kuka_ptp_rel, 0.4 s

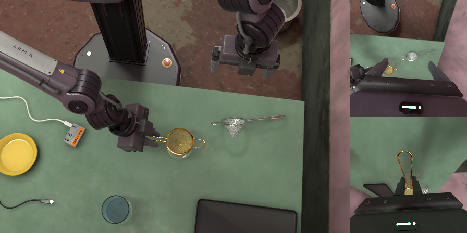R joints 108 -10 -123 83 -25 15 103, 443 230 915, 3 50 -87, -100 -1 -4, 18. L joints 27 131 -17 129 -76 37 118, 297 418 1090, 0 0 -100, 0 100 0, 110. Torso joints 721. Camera 661 308 1891, -28 -3 -96, -12 99 1

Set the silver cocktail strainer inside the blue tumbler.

R: PTP_REL {A1 0.28, A2 0.34, A3 0.15, A4 0.56, A5 -0.08, A6 -0.11, A7 0.08}
R: GRIP(40.5)
L: PTP_REL {A1 -0.19, A2 -0.06, A3 -0.37, A4 -0.11, A5 0.30, A6 -0.25, A7 -1.09}
L: GRIP(70.0)
